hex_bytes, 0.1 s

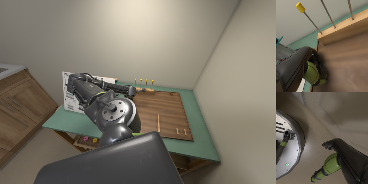R 197 989 -372, -74 67 1, 67 74 -8, 96, tips 15 -12 123, 21 106 124, 4 106 125, -13 107 122, -28 104 102. L -62 602 572, 0 100 4, 28 3 -96, 14, tips 17 -25 106, 17 -65 108, 7 -43 74, -10 -40 66, -21 -39 59. Base. Head 73 42. Camera 1427, 0 67 74, 100 0 0

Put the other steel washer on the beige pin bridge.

8008008008008008000008008008008008008008008008008008008008008008008017FC803800800800E738087F2801807815801800800800800800800800800800800800800800800
